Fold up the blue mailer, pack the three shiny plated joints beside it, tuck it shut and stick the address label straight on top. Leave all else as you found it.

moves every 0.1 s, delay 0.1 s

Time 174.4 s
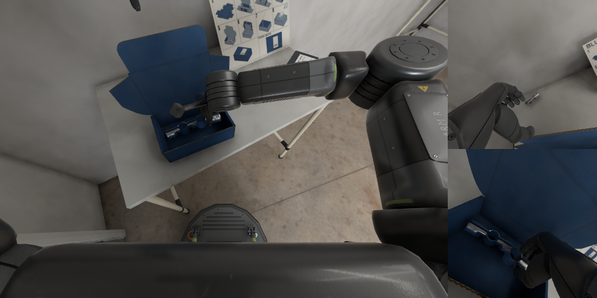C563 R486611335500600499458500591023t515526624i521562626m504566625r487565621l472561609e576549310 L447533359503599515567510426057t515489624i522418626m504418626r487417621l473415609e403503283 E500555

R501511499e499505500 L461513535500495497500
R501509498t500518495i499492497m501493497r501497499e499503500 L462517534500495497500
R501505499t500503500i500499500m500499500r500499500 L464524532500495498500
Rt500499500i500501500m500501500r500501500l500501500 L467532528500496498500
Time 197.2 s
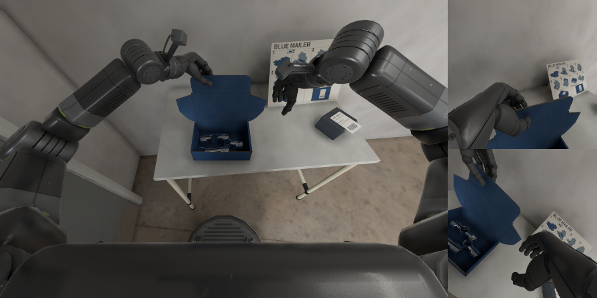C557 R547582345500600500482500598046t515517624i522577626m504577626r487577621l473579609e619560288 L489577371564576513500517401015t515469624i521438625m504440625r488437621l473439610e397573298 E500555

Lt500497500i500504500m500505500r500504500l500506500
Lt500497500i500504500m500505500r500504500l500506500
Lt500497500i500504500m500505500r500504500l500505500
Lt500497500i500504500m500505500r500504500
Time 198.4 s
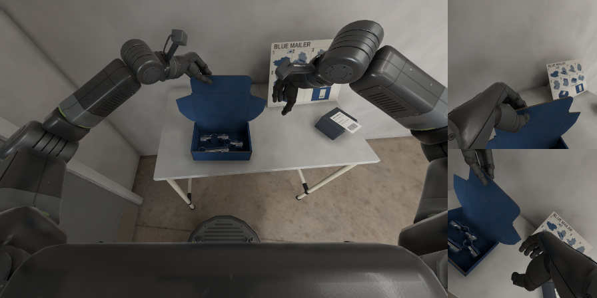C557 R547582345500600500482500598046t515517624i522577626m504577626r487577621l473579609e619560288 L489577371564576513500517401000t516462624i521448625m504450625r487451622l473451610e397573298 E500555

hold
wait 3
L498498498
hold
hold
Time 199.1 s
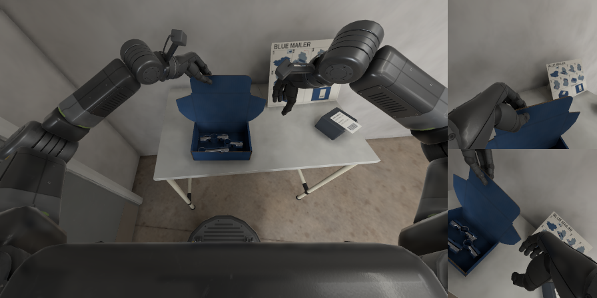C557 R547582345500600500482500598046t515517624i522577626m504577626r487577621l473579609e619560288 L489577371564576513500517401000t516461624i520448625m504450625r488451622l473451610e397573297 E500555

hold
L499499492507500500500
L499500485514500500500
L499501481517500500500
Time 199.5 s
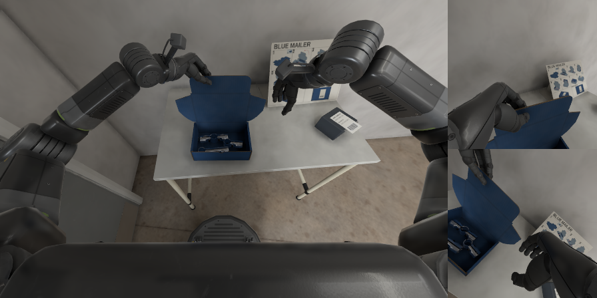C557 R547582344500600500482500598046t515517624i522577626m504577626r487577621l473579609e619560288 L489577369564574520500526404000t516461624i520448625m504450625r488452622l473451610e395575294 E500555

L499502482517500500500
L499502483517500500500
L500503483517500500500
L500503482517500499500e495521481
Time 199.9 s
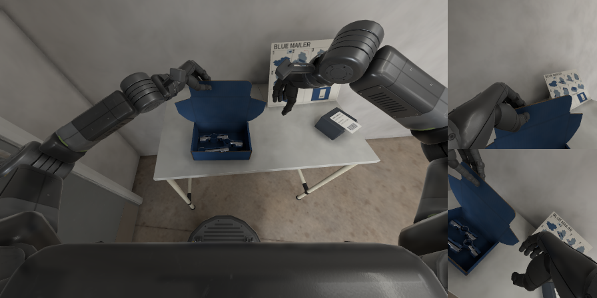C557 R547582345500600500482500598046t515517624i522577626m504577626r487577621l473579609e619560289 L489578363564567537500549413000t516460623i520447625m504450625r488453621l473451610e392583288 E500555

L500503482517500499500
L500504485517500500500
L500505488518500500500
L500506490518500500500t500483493i500513494
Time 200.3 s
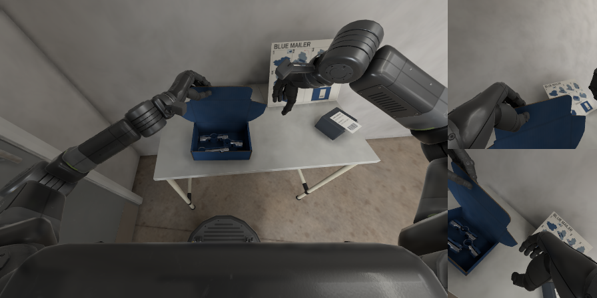C557 R547582345500600500482500598046t515517624i522577626m504577626r487577621l473579609e619560289 L489579357564556553500569427000t517460623i520446626m504450625r488453621l473451610e391593279 E500555

L500507490518500500500
L500508491518500500500
L500509492518500499500
L501511493519500499500
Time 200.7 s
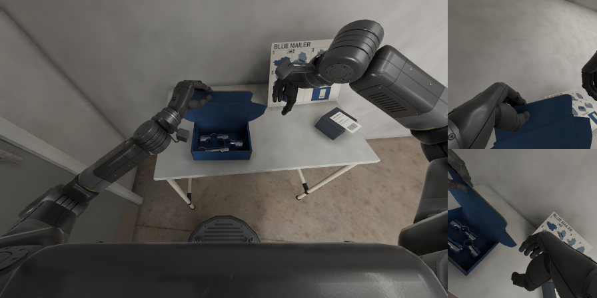C557 R547582345500600500482500598046t515517624i522577626m504577626r487577621l473579609e619560289 L489581354565538566500587450000t518459623i522444626m504450625r488454621l473451610e396607268 E500555

L501513494520500500500t497485494i498516494
L501515494520499500500i498515494r499500500
L501518496519499500500
L500520498515499501500i498518493r500501500e579536459
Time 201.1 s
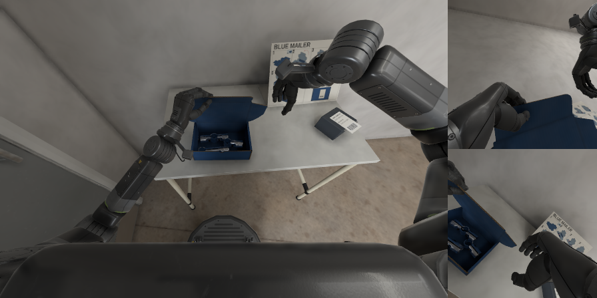C557 R547582345500600500482500598046t515517624i522577626m504577626r487577621l473579609e619560289 L489583351565520573500596473000t518458623i522443626m504449625r487453621l473451610e417626251 E500555

L500520501512499501500e569522471
L500520502510499500500t496488495m500508496r502505498e555512482
L500519503510500499500e541506490
L500520504509500499500t497485494i497512495r502507496l501502499e526502496
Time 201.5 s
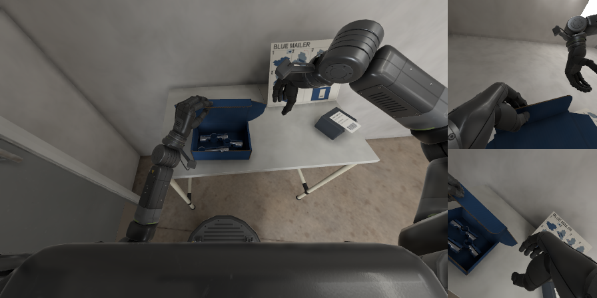C557 R547582345500600500482500598046t515517624i522577626m504577626r487577621l473579609e619560289 L488589350564508576499600490000t516461624i523448625m504449626r487450623l472450610e439632242 E500555

L500519505506500499500t498487495i498508497m501506497r501506497l501502499e513501499
L499510505498499499500t500495498i500501499m501502499r500503499l501501499e492500501
L499500505490500499500t501498500i501498501m501500500r500502500l501501500e472498504
L500494504485500499500t501498499i501496501m500499500r501501499l500501500
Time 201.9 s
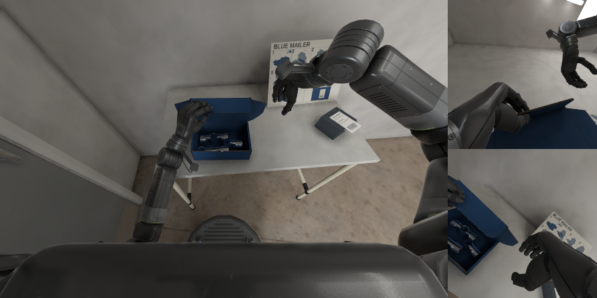C557 R547582345500600500482500598046t515517624i522577626m504577626r487577621l473579609e619560289 L488591351564507577499600492001t515464624i522449625m504447626r486447624l472447611e437632242 E500555

L500492503485500499500r501502499
L500490503485500499500t501499499r501502499l500500499
L500489503485501498500t501500499i500497500m500499499r501501499
L500490504485500498500t500508500i500491500m500491499r501493498l500491499
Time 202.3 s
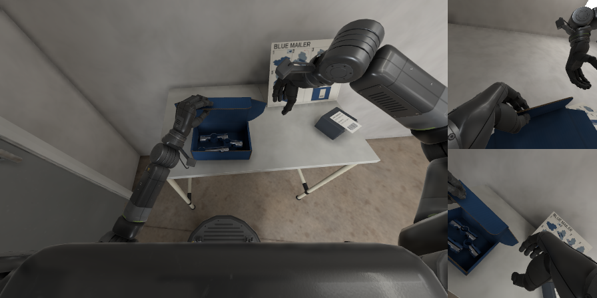C557 R547582345500600500482500598046t515517624i522577626m504577626r487577621l473579609e619560289 L489588351564522574499596472003t516463624i523445625m504446626r487446624l472447610e419627248 E500555

L500492505486500499500t499509500i499491500m500488498r500488498l502485498
L499495504491500500500t499506501m500488499r500489498l501486498
Lt499501501i499497500m500496500r500494499l500494499
Li498499500m500501501r500499500l499500501
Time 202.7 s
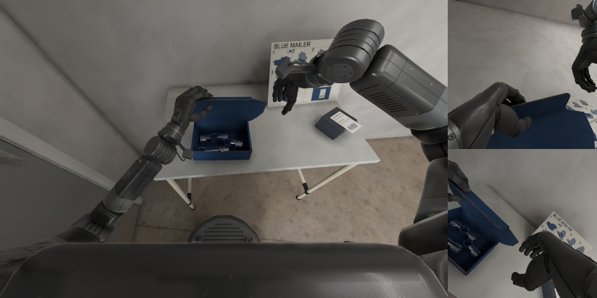C557 R547582345500600500482500598046t515517624i522577626m504577626r487577621l473579609e619560289 L489586353564531570500592460022t515471624i522435626m504433624r488434621l473432608e407620256 E500555

L500499499
Li499501500r500502500
L500498500499500500500t500502500i500499500m500498500r500499500l500498500
L500495502495500500500r500498500
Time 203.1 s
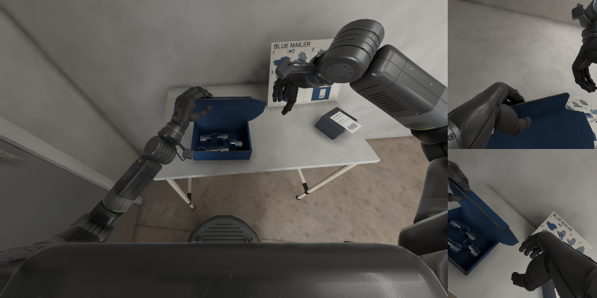C557 R547582345500600500482500598046t515517624i522577626m504577626r487577621l473579609e619560289 L489586353564531570500591459022t515471625i521434626m504435625r488435621l472433610e407620256 E500555

L499491504490500500500t500502500i500499499
L499489506487500500500t500504500i500497499m500497500r500496500l500497500
L497489504486500500500t500502500i500498500m500498500r500498500l500498500
L484483493485501502500t500505500i500495501m500495500r500495500l500495500
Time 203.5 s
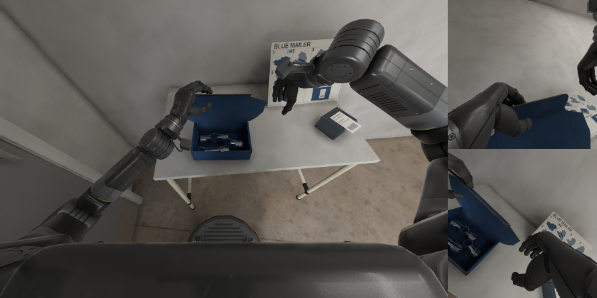C557 R547582345500600500482500598046t515517624i522577626m504577626r487577621l473579609e619560289 L489583355564542564500584445028t515475625i521431625m504431625r488431621l472429609e397609267 E500555

L470478481485502504500
L463479479486504507500
L466486483486505510500
L469491489486506512500
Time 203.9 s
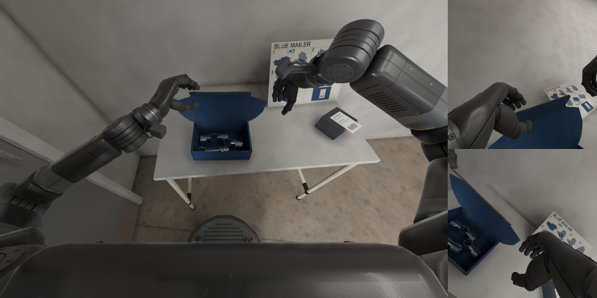C557 R547582345500600500482500598046t515517624i522577626m504577626r487577621l473579609e619560289 L474576347561563549488568428036t515478625i521428626m504428625r488427621l472425609e377583267 E500555

L473495493486507512500
L474497496487507512500
R501500500500499500500t500503500i499497500m500497500r500498500l500498500 L475498497487507512500
R505501499501492499500t500504500i499498500m500499500r500496500l500496500 L476498497488508513500
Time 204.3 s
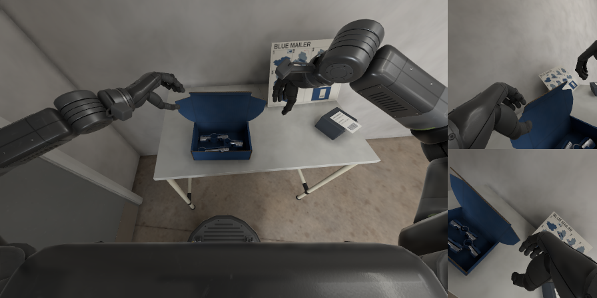C557 R547582345500600500482500598044t515517624i521576626m504576626r487577621l473579609e619560289 L464576345553578533472553420036t515478625i521428626m504428625r488427621l472425609e369561262 E500555

R510502499502485499500t501514498i500493499m500496499 L477499497489509513500
R513502499502481499500t500501500i500499500m500499500 L478500497491511513500e500485501
R513502499502481499500t501510498i500493499m500495499 L480502497492512513500
R512503499502481498500t500496501i500501500m500499500 L480503498495513513500
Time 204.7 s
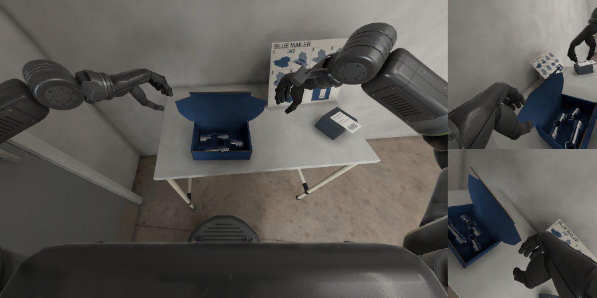C557 R552583345502600503459498591032t515525624i521571625m504573625r487573621l473575609e624561282 L454577344541590515453535419036t515478625i521428626m504428625r488427621l472425609e368555262 E500555

R512503499502481498500i500501500 L481504499497514512500
R512503499502481499500 L482505500499515512500
R513503499502480499500 L483505500501516511500
R513503499502480498500 L484505500502517510500
